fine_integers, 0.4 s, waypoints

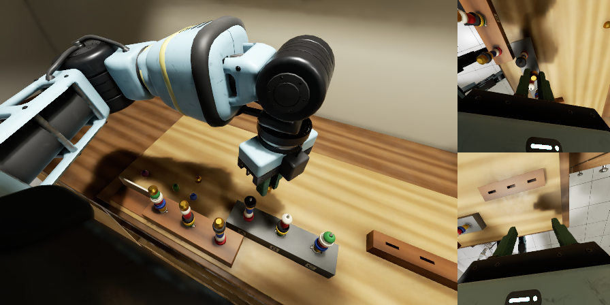R 389 -315 964, -1 1 -100, -1 -100 -1, 70. L 413 61 958, 1 0 -100, 87 -50 0, 17. Base. Camera 199 35 1269, 61 30 -74, 45 -90 0
38905,-31453,96386,-31339,185,98,7045,41344,6116,95805,27206,15697,91,1660,0,0,0

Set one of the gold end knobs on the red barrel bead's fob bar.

38947,-31762,96186,-31374,204,85,7045,39237,1384,96356,27186,15674,37,0,20,-5,5
